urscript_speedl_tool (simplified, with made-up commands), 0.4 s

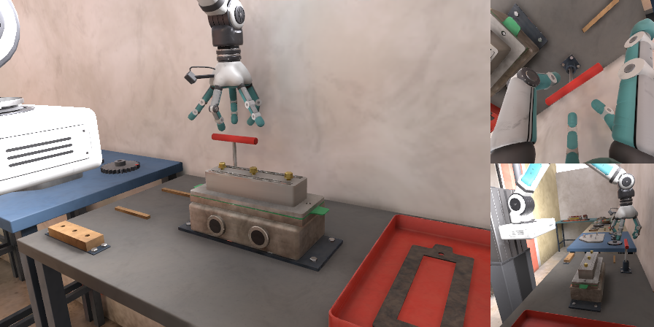R -37 146 931, 1 100 3, 61 -4 79, 72, tips 0 -44 147, 111 -36 131, 25 36 147, -26 36 146, -112 -36 130. Camera 350, -1 27 96, 100 4 0

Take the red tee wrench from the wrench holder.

speedl(in_tool([-0.001, -0.005, 0.096, 0.00, 0.00, -0.07]), a=5)
rq_move(175)
set_thumb([0.000, 0.032, 0.000])
set_index([0.000, 0.000, 0.000])
set_middle([-0.018, -0.026, 0.000])
set_ring([0.016, -0.024, 0.000])
set_little([0.002, 0.002, 0.002])
